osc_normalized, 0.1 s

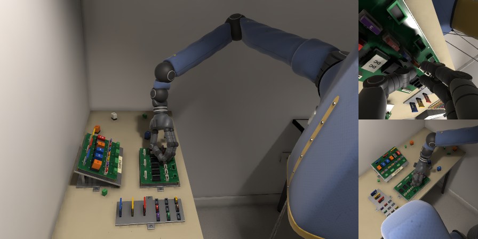R 636 -152 59, -31 48 -82, -90 14 42, 5, tips 0 -14 176, 15 14 178, -15 13 177. Base. Camera 312 745 748, 25 -84 -47, -94 -32 7

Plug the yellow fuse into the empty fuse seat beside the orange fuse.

[-0.010, 0.014, 0.033, 0.000, 0.000, 0.000, 0.89, 0.000, 0.000, 0.000, 0.000, 0.000, 0.000, 0.000, 0.000, 0.000, 0.000, 0.000, 0.000]
